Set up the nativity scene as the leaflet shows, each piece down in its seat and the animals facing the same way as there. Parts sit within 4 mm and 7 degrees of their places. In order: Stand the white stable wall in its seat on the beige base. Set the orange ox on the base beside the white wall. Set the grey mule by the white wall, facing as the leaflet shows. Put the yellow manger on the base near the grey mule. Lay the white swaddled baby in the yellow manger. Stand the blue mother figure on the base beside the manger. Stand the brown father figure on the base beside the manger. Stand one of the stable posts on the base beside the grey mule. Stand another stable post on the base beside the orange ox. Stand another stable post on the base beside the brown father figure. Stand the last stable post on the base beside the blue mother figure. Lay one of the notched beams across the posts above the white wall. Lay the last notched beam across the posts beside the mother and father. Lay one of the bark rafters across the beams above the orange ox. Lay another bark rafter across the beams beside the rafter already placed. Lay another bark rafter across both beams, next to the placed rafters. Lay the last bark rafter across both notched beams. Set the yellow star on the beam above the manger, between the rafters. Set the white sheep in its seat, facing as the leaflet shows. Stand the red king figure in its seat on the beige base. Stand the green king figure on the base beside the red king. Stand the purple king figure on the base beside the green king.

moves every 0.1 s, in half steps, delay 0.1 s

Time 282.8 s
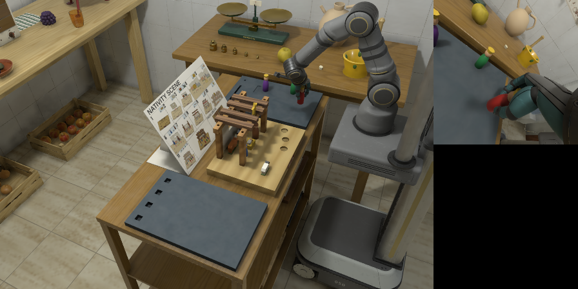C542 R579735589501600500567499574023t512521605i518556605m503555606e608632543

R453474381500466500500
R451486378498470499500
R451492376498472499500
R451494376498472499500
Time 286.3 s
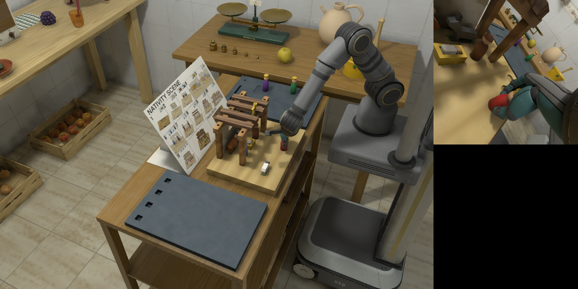C542 R554745526502600499511501599024t513519605i518557605m503555605e598638523

Rt500498500i500503500m500503500
Rt500497500i500503500m500504500
Rt500493500i500508500m500510500
Rt500493500i500508500m500510500
hold
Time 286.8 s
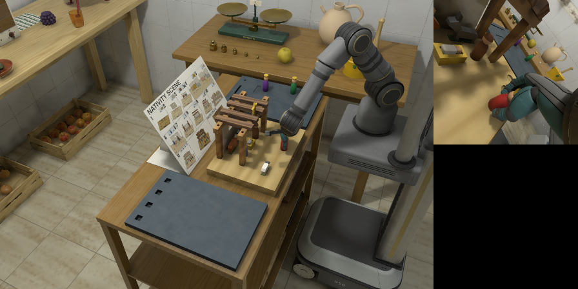C542 R554745526502600499511501599035t513515605i518563605m503563606e598638523

hold
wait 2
R502496501
R502490501
R501476503
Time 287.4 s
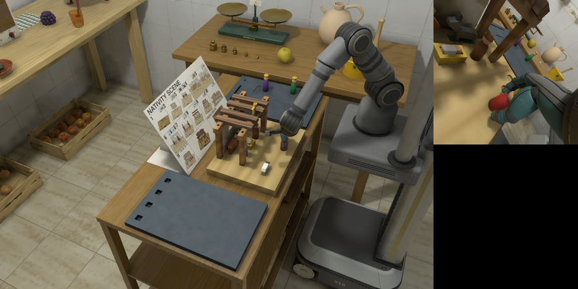C542 R554745526502600499511501599044t512511605i518567605m503568605e598638523

R499460502
R499448502
R500440500
R501438503500502500500
